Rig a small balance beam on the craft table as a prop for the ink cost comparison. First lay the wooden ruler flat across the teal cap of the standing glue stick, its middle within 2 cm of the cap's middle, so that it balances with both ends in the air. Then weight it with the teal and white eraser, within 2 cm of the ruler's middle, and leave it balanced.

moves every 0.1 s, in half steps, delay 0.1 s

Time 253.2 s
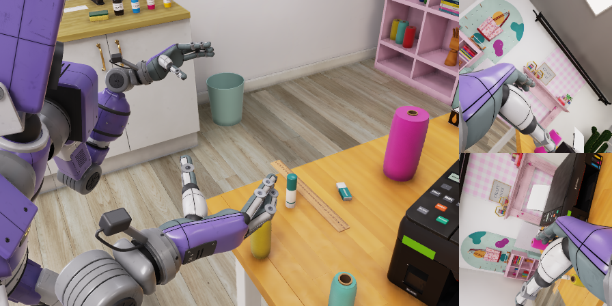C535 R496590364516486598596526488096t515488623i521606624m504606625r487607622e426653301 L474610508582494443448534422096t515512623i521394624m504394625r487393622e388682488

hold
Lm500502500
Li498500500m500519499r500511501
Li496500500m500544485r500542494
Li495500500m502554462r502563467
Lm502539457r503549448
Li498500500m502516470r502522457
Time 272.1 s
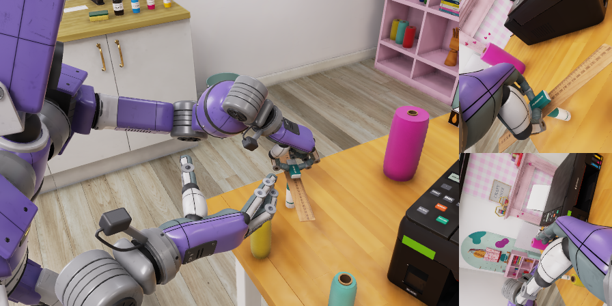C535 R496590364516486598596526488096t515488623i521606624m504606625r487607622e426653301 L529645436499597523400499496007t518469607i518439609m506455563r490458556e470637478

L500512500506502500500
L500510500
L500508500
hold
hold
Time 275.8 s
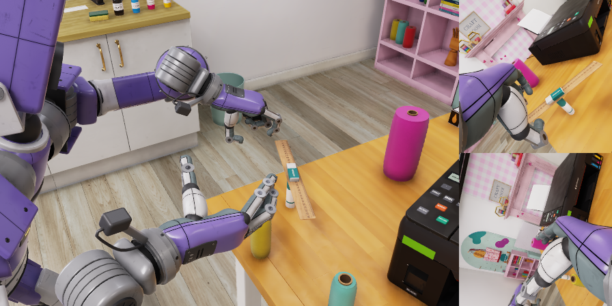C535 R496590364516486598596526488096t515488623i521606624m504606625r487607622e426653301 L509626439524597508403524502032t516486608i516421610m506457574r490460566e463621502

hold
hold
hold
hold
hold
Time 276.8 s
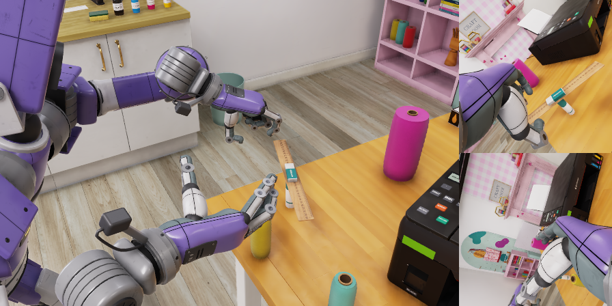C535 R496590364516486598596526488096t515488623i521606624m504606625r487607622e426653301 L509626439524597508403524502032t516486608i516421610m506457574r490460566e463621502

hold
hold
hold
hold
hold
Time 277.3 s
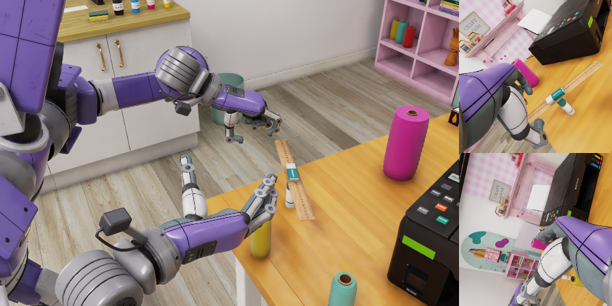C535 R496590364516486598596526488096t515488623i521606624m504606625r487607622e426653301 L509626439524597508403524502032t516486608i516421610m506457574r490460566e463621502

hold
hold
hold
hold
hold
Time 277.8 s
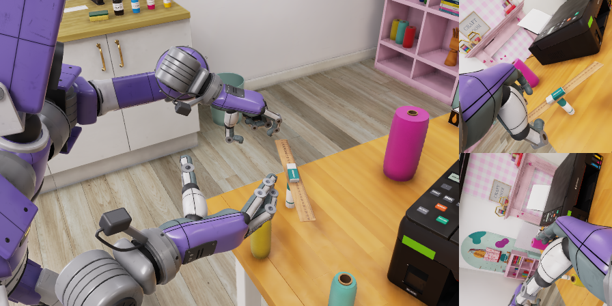C535 R496590364516486598596526488096t515488623i521606624m504606625r487607622e426653301 L509626439524597508403524502032t516486608i516421610m506457574r490460566e463621502

hold
hold
hold
hold
hold
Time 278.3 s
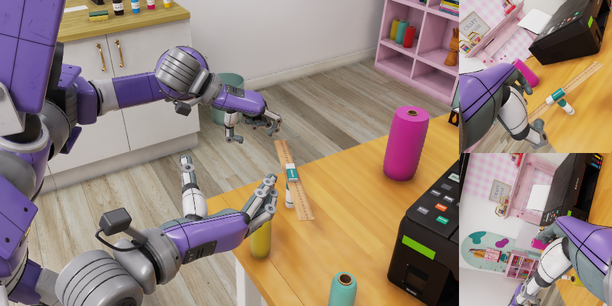C535 R496590364516486598596526488096t515488623i521606624m504606625r487607622e426653301 L509626439524597508403524502032t516486608i516421610m506457574r490460566e463621502

hold
hold
hold
hold
hold
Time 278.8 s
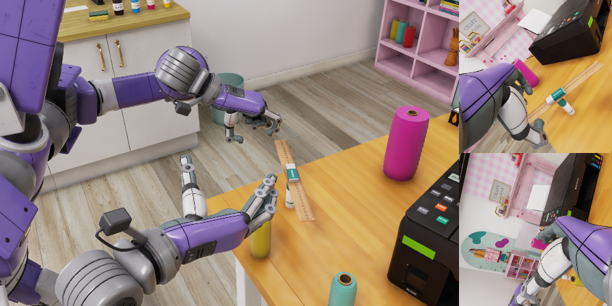C535 R496590364516486598596526488096t515488623i521606624m504606625r487607622e426653301 L509626439524597508403524502032t516486608i516421610m506457574r490460566e463621502

hold
hold
hold
hold
hold
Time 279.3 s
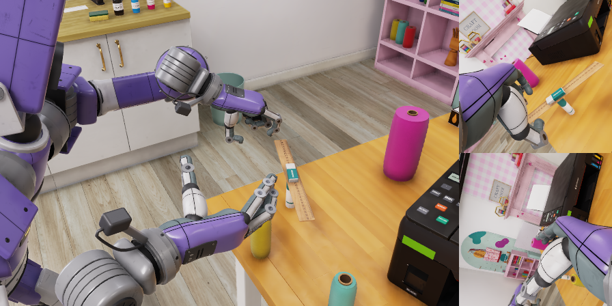C535 R496590364516486598596526488096t515488623i521606624m504606625r487607622e426653301 L509626439524597508403524502032t516486608i516421610m506457574r490460566e463621502

hold
hold
hold
hold
hold
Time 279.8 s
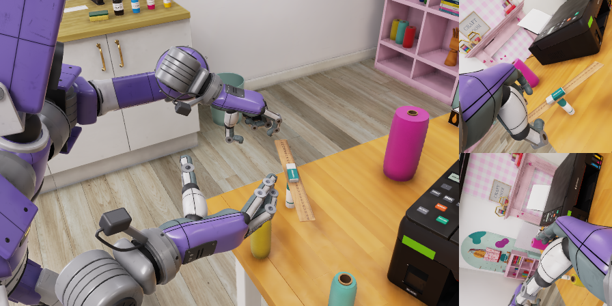C535 R496590364516486598596526488096t515488623i521606624m504606625r487607622e426653301 L509626439524597508403524502032t516486608i516421610m506457574r490460566e463621502

hold
hold
hold
hold
hold
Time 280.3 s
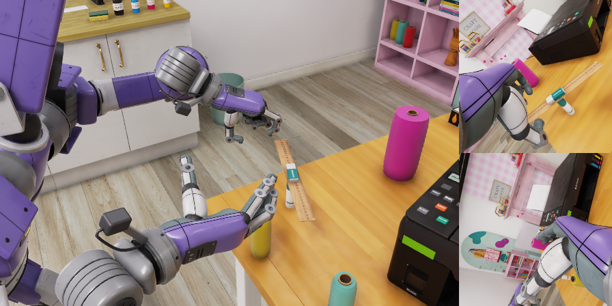C535 R496590364516486598596526488096t515488623i521606624m504606625r487607622e426653301 L509626439524597508403524502032t516486608i516421610m506457574r490460566e463621502

hold
hold
hold
hold
hold
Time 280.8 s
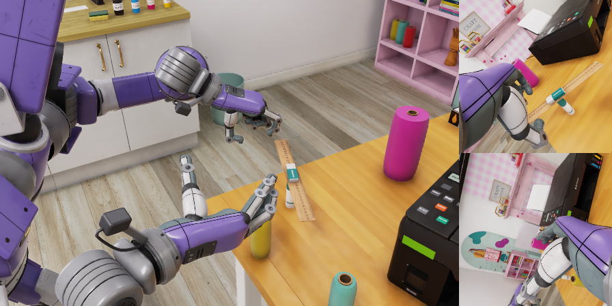C535 R496590364516486598596526488096t515488623i521606624m504606625r487607622e426653301 L509626439524597508403524502032t516486608i516421610m506457574r490460566e463621502

done
